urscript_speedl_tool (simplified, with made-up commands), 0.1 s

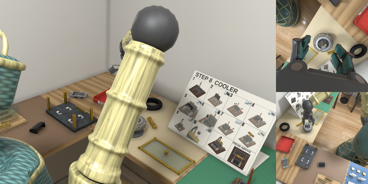R -7 639 1150, 0 100 0, 35 0 94, 76. Camera 820, 3 47 88, 100 -6 0

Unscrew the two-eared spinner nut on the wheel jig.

speedl(in_tool([-0.064, 0.060, -0.001, 0.06, -0.01, 0.95]), a=5)
rq_move(82)
